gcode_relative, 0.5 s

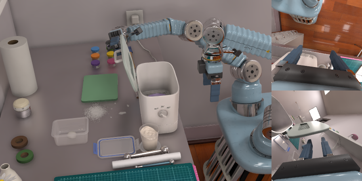R 662 64 1000, 12 96 25, 20 -27 94, 32. L 349 258 908, 0 0 -100, 0 100 0, 94. Camera 668 1432 1719, -4 -83 -55, -99 9 -6

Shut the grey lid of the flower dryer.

T1 G91 G1 X5.6 Y61.3 Z20.1 A9.3 B1.5 C0.5 S31.7
T2 G91 G1 X0.0 Y0.6 Z-0.2
